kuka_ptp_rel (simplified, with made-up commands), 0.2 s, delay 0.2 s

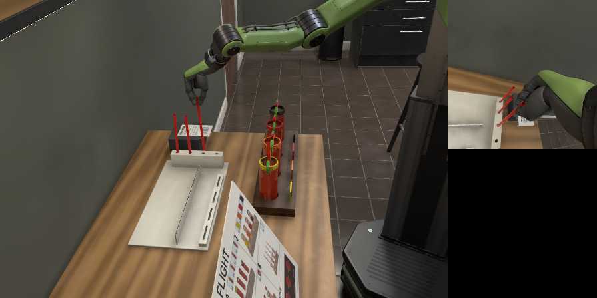R joints 40 43 53 -81 66, 531 -638 1093, 6 0 -100, 1 -100 0, 0, tips 15 37 124, 24 53 125, 7 51 125, -10 40 64. Torso joints 890. Base. Camera 1402 79 1644, -68 -49 -55, -55 83 -6

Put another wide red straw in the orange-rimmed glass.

PTP_REL {A1 -0.05, A2 -0.07, A3 0.11, A4 -0.07, A5 0.06}
GRIP(0.0)
